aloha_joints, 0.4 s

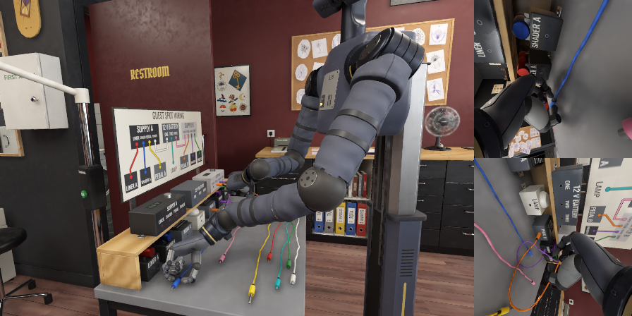R joints 14 15 -56 101 -40 -115 40, 409 -196 123, -15 -72 -68, 96 -27 7, 8, tips 18 30 107, 18 63 107, 7 44 75, -10 40 66, -22 39 60. L joints 32 19 -69 66 -22 -62 48, 587 199 3, 22 62 -75, -96 26 -7, 8, tips 17 -31 106, 18 -63 108, 6 -44 74, -10 -40 66, -21 -39 60. Torso joints 853. Base. Camera 422 816 435, -1 -99 -16, -100 1 -3
[0.559, 0.325, -1.204, 1.147, -0.390, -1.089, 0.831, 0.08, 0.017, -0.031, 0.106, 0.018, -0.063, 0.108, 0.006, -0.044, 0.074, -0.010, -0.040, 0.066, -0.021, -0.039, 0.060, 0.246, 0.259, -0.970, 1.765, -0.692, -2.006, 0.690, 0.08, 0.018, 0.030, 0.107, 0.018, 0.063, 0.107, 0.007, 0.044, 0.075, -0.010, 0.040, 0.066, -0.022, 0.039, 0.060, 0.853, 0.000, 0.000, 0.000]

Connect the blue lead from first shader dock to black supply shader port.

[0.558, 0.314, -1.205, 1.119, -0.400, -1.073, 0.843, 0.07, 0.018, -0.032, 0.107, 0.018, -0.062, 0.108, 0.006, -0.044, 0.074, -0.010, -0.040, 0.066, -0.021, -0.039, 0.060, 0.247, 0.258, -0.969, 1.763, -0.691, -2.005, 0.690, 0.08, 0.018, 0.031, 0.107, 0.018, 0.063, 0.107, 0.007, 0.044, 0.075, -0.010, 0.040, 0.067, -0.021, 0.039, 0.060, 0.853, 0.000, 0.000, 0.000]
